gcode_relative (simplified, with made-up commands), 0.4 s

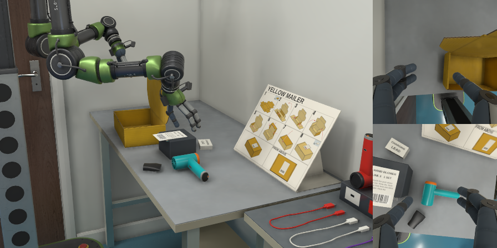R 446 -349 965, 39 -8 -92, 24 -95 18, 87, tips 0 -53 146, 12 52 147, -12 52 147. L 443 255 1036, 34 -11 -93, -15 -99 7, 70, tips 0 44 144, 12 -43 145, -12 -43 145. Base. Camera -164 -1618 1429, 41 86 -31, 90 -43 0

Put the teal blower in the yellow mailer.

T1 G91 G1 X5.4 Y-16.6 Z-39.8 A-9.4 B1.5 C18.7 S66.9
T1 M100 (thumb) 0.0 6.0 0.1
T1 M100 (index) 0.0 -5.0 0.0
T1 M100 (middle) 0.0 -4.7 0.0
T2 G91 G1 X0.8 Y7.2 Z0.3 A0.0 B0.0 C0.0 S69.9
